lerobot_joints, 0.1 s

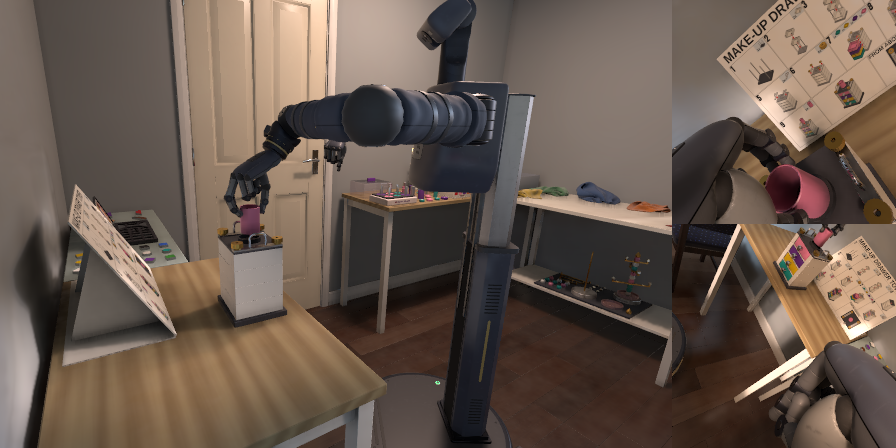R joints 72 105 -74 111 128 -71 -70, 341 -429 267, 0 0 -100, 35 94 0, 0, tips 21 44 80, 18 46 124, 6 43 74, -10 40 66, -22 38 60. L joints 89 50 -92 115 52 -93 97, 543 235 244, -1 0 -100, -84 -54 1, 38, tips 15 -20 124, 24 -72 125, 7 -73 125, -10 -43 56, -22 -41 51. Torso joints 755. Base. Camera 353 1054 437, -1 -97 -26, -100 0 3
{"right_j1.pos": 71.6, "right_j2.pos": 105.0, "right_j3.pos": -74.4, "right_j4.pos": 111.4, "right_j5.pos": 127.9, "right_j6.pos": -70.8, "right_j7.pos": -69.9, "right_grip.pos": 0, "right_thumb_x.pos": 20.9, "right_thumb_y.pos": 43.9, "right_thumb_z.pos": 80.4, "right_index_x.pos": 17.7, "right_index_y.pos": 45.5, "right_index_z.pos": 123.7, "right_middle_x.pos": 5.8, "right_middle_y.pos": 43.2, "right_middle_z.pos": 74.0, "right_ring_x.pos": -10.0, "right_ring_y.pos": 40.1, "right_ring_z.pos": 66.3, "right_little_x.pos": -22.3, "right_little_y.pos": 38.4, "right_little_z.pos": 60.0, "left_j1.pos": 89.0, "left_j2.pos": 49.9, "left_j3.pos": -91.5, "left_j4.pos": 114.6, "left_j5.pos": 52.1, "left_j6.pos": -92.8, "left_j7.pos": 96.8, "left_grip.pos": 39, "left_thumb_x.pos": 14.9, "left_thumb_y.pos": -19.9, "left_thumb_z.pos": 124.4, "left_index_x.pos": 23.6, "left_index_y.pos": -72.3, "left_index_z.pos": 125.3, "left_middle_x.pos": 6.5, "left_middle_y.pos": -72.7, "left_middle_z.pos": 125.2, "left_ring_x.pos": -9.8, "left_ring_y.pos": -42.9, "left_ring_z.pos": 55.9, "left_little_x.pos": -21.6, "left_little_y.pos": -41.4, "left_little_z.pos": 50.8, "t1.pos": 754.6, "forward.pos": 0.0, "left.pos": 0.0, "turn_left.pos": 0.0}

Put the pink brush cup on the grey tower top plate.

{"right_j1.pos": 71.6, "right_j2.pos": 105.0, "right_j3.pos": -74.4, "right_j4.pos": 111.4, "right_j5.pos": 127.9, "right_j6.pos": -70.8, "right_j7.pos": -69.9, "right_grip.pos": 0, "right_thumb_x.pos": 20.9, "right_thumb_y.pos": 44.5, "right_thumb_z.pos": 80.6, "right_index_x.pos": 17.4, "right_index_y.pos": 47.7, "right_index_z.pos": 124.2, "right_middle_x.pos": 5.7, "right_middle_y.pos": 43.2, "right_middle_z.pos": 73.9, "right_ring_x.pos": -10.1, "right_ring_y.pos": 40.1, "right_ring_z.pos": 66.2, "right_little_x.pos": -22.1, "right_little_y.pos": 38.7, "right_little_z.pos": 60.7, "left_j1.pos": 88.8, "left_j2.pos": 50.1, "left_j3.pos": -91.8, "left_j4.pos": 114.3, "left_j5.pos": 51.8, "left_j6.pos": -92.0, "left_j7.pos": 95.5, "left_grip.pos": 24, "left_thumb_x.pos": 15.9, "left_thumb_y.pos": -31.2, "left_thumb_z.pos": 122.3, "left_index_x.pos": 22.8, "left_index_y.pos": -66.2, "left_index_z.pos": 124.3, "left_middle_x.pos": 6.4, "left_middle_y.pos": -67.9, "left_middle_z.pos": 124.0, "left_ring_x.pos": -9.9, "left_ring_y.pos": -43.2, "left_ring_z.pos": 55.7, "left_little_x.pos": -21.0, "left_little_y.pos": -40.9, "left_little_z.pos": 51.1, "t1.pos": 754.6, "forward.pos": 0.1, "left.pos": 0.0, "turn_left.pos": 0.0}
